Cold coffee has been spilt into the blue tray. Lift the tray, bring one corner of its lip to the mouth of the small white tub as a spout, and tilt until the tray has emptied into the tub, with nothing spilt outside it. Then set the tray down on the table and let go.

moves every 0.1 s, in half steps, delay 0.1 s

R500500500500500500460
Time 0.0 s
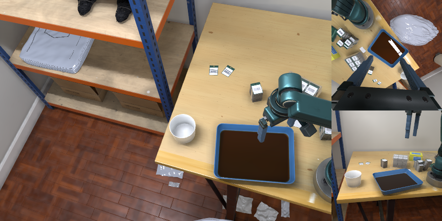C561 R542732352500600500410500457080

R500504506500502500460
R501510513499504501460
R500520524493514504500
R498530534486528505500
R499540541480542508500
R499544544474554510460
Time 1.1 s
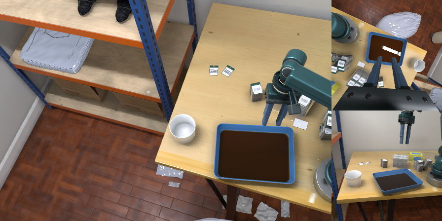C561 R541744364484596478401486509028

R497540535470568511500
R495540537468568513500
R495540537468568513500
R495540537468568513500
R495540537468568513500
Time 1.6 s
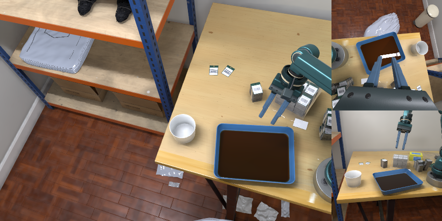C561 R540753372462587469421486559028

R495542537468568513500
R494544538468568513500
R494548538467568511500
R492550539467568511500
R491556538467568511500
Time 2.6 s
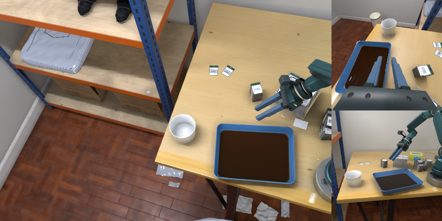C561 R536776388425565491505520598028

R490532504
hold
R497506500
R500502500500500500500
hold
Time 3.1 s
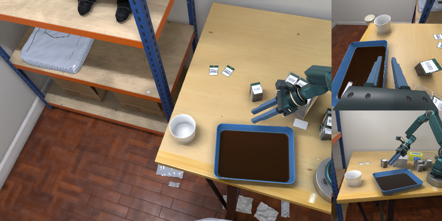C561 R534783389424564494512523597028

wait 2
R496504498
R493512498
R487524495
R482534495
R476546492
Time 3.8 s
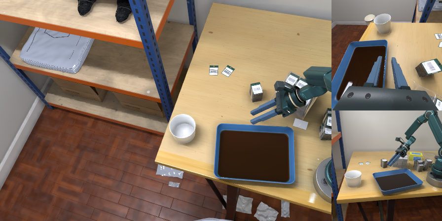C561 R533785389424564494512523597028

R471552491
R471552491
R474546492
R481534493
R486524496
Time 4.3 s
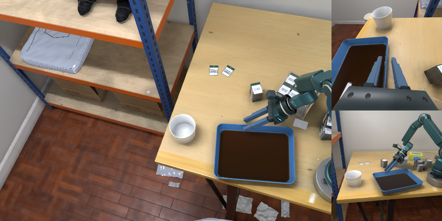C561 R527796387424564494512523597028

hold
hold
hold
hold
R500500500500500500472
hold
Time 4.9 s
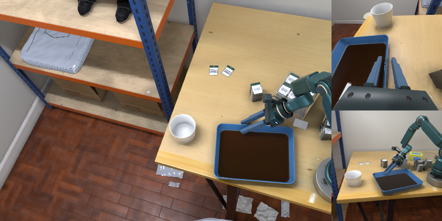C561 R525799386424564494512523597028

hold
hold
hold
hold
R500496500
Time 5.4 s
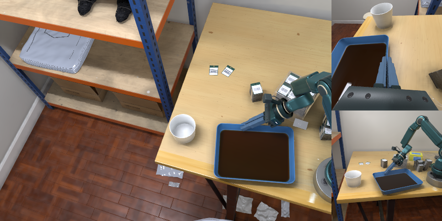C561 R525799386424564494512523597003

R500490500
R500480500
R500468497
R499456499
R494446497497500500500
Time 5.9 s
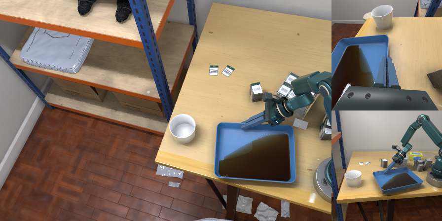C561 R525796386424564495512522597003

R483440494
R471438489
R453442484
R439450480
R428460474
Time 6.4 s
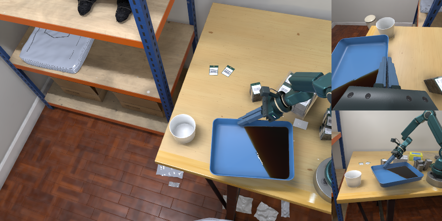C561 R521784385424565494512523597003

R423470472
R428480474
R435490478
R446496482
R457498485
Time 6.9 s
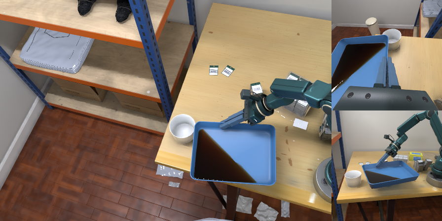C561 R506778379424565495512523597003

R471500489
R481500493
hold
R496498498
hold
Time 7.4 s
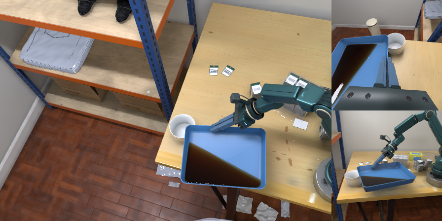C561 R499778377424565494512523597003

R501500499497500500500
R501500499
hold
hold
R499498501497500500500
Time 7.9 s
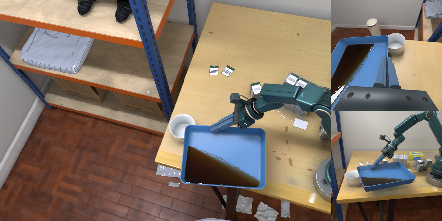C561 R499778377424565494512523597003

R497500503494500497500
R497500506493500495500
R495500507492500494500
R493500507489502494500
R491500508488502492500
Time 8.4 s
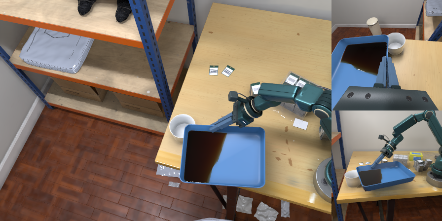C561 R499778378425566492513526596003

R491500508486502491500
R492500510486500491500
R492500510486500491500
R494500511486502491500
R495498510488502492500
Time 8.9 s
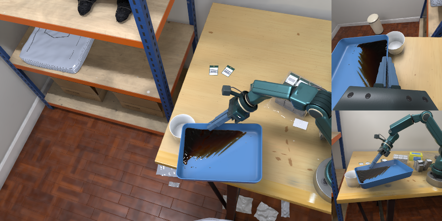C561 R497778380430570486515534593003

R495498507489502494500
R496498504490502495500
R497498503493502495500
R499498499493502495500
R499498499494502497500
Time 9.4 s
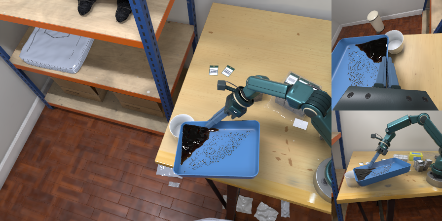C561 R496778381433572482518539590003

R499498499493502498500
R499496499493502498500
R500496497493502498500
R500496497494502497500
R500498497494502497500
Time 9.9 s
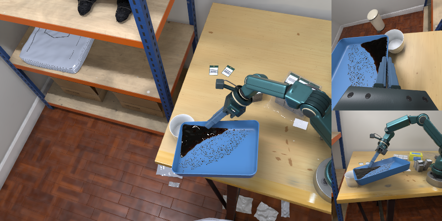C561 R496778381435573480521543588003

R500498497494502497500
R499498499494502497500
R499496499493502498500
R499496499493502498500
R500498497493504498500
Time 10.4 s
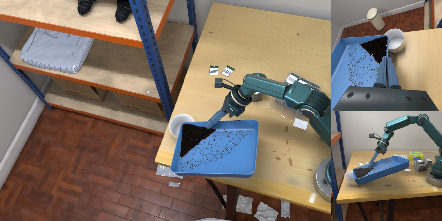C561 R495777380436574478523545586003

R500498497
R499498496494504497500
R497496497493504498500
R497498497493504498500
R499498499493504498500
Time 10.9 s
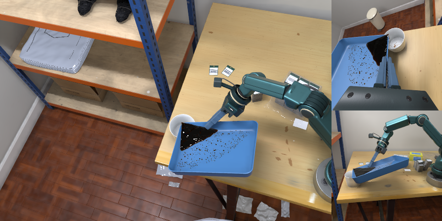C561 R495777380437574477526548584003

R500498497492504497500
R499496496492504497500
R499496496492504497500
R497496497490504498500
R497498497490506498500
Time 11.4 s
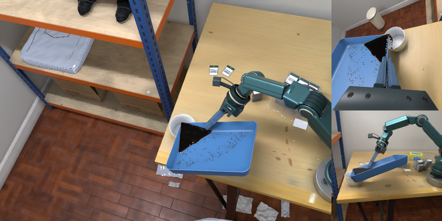C561 R495777379438575475530552580003

R497498497490506498500
R497498497490506498500
R496496496487506498500
R496496496487508498500
R496498496487508498500
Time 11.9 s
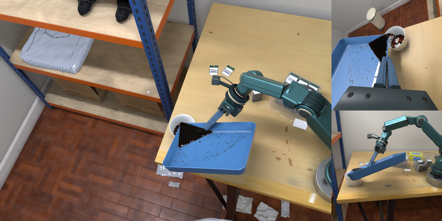C561 R494776379438574473534556575003

R494498497487510498500
R494498497485510498500
R494496497483510499500
R496498496482512501500
R495498494480514499500
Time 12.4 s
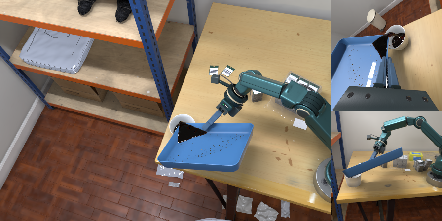C561 R493776378438572469540563567003

R493498495479514500500
R493498495476516500500
R492500497473518503500
R492502494471520504500
R492502494471522507500
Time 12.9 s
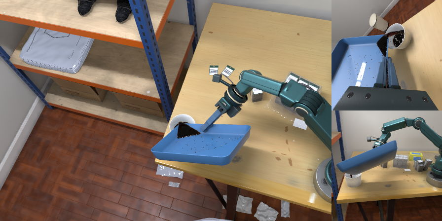C561 R492776377434567466547572551003

R492502494473522509500
R492504497471522510500
R492506497473522511500
R493506495473524511500
R492506494472524514500
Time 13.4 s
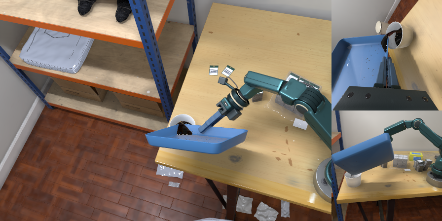C561 R490777376424555464548584526003

R492506494474524516500
R492506494475524517500
R493506493477524516500
R495504494481522515500
R494502497485518513500
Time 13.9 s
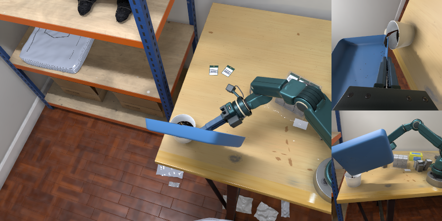C561 R488778374413539470541591501003

hold
R499500499496506504500
hold
hold
hold
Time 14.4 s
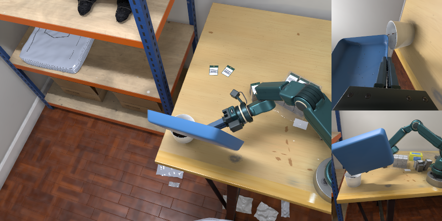C561 R487778374408532476535593491003

hold
hold
hold
R500498500500498500500
R501498501503496497500
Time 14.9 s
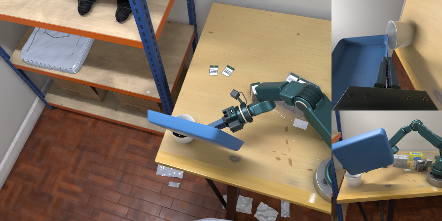C561 R487778374408532476535593491003

R501496501507490493500
R504494502510486491500
R506492500518480487500
R507490502521478484500
R510486505526474481500
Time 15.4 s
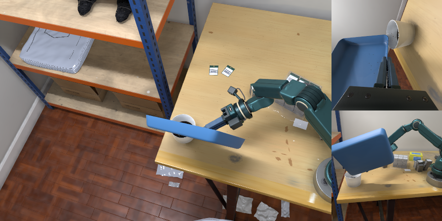C561 R488778374413539471540592500003

R513486505529472482500
R514484504532470485500
R518486502533472486500
R522488504535472488500
R525490504536472489500
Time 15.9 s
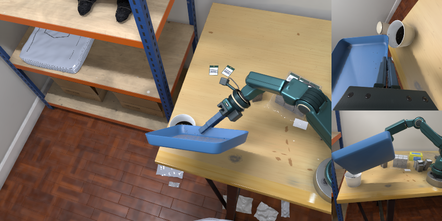C561 R491775374426556464548582529003

R529492509537472493500
R534492507537472496500
R538496509538472498500
R542498511538472500500
R546502515539474505500
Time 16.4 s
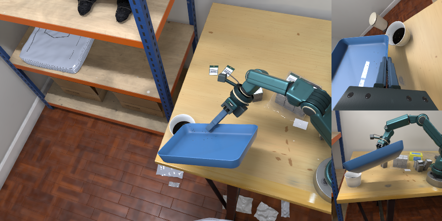C561 R497773376436570468543567561003

R550504519538474509500
R553510522538476512500
R555514525538478515500
R560522524539482519500
R561530523539486522500
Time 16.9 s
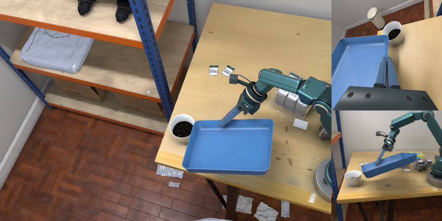C561 R508775380436573477525548584003

R564540520537492523500
R564550520534496523500
R560566519527498518500
R552578518518498511500
R535578512
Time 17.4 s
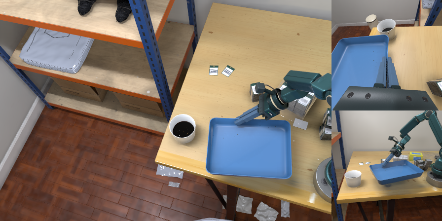C561 R521784385425565492514527595003

R518570505
R507554502
R503538500
R501520499
hold
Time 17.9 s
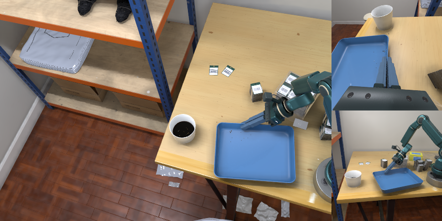C561 R525797386423564494512524596003

R500502500
hold
R500500500
hold
R500500500500500500539
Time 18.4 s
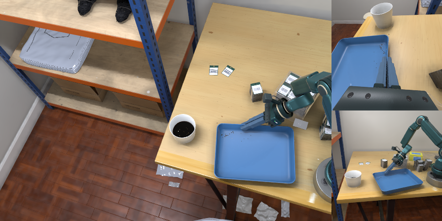C561 R526799386424564494512524596003

hold
hold
hold
hold
R503496500
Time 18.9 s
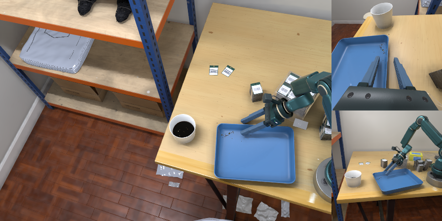C561 R526799386424564494512523596042

R507488502
R517472504
R524456505
R532436509
R538420512
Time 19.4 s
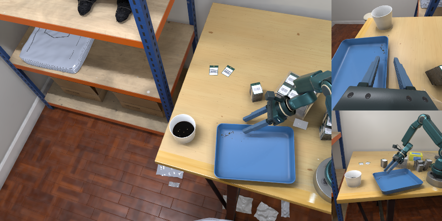C561 R528795387424564494512523596042

R542410513
R542406511
R538412509
R531424507
R521444505
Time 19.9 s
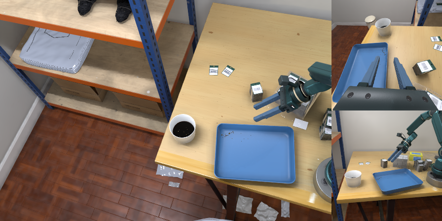C561 R536776389424564494512523596042

R511462503
R506478503
hold
R500496500
hold
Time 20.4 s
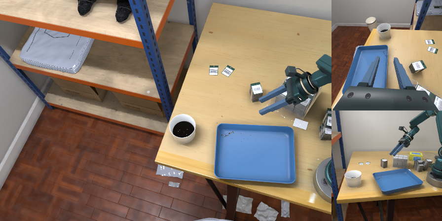C561 R539768390424564494512524596042

hold
hold
hold
hold
hold
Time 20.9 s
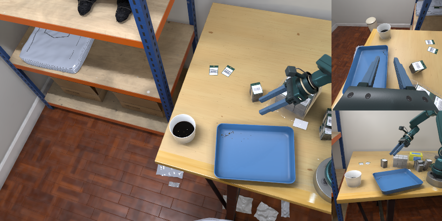C561 R539768390424564494512524596042

hold
hold
hold
hold
hold
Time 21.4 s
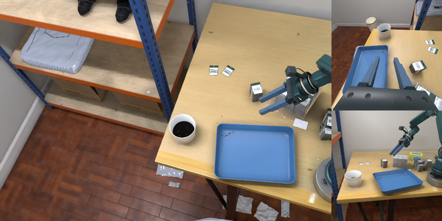C561 R539768390424564494512524596042

hold
hold
hold
hold
hold
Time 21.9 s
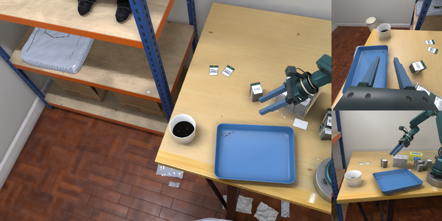C561 R539768390424564494512524596042

done
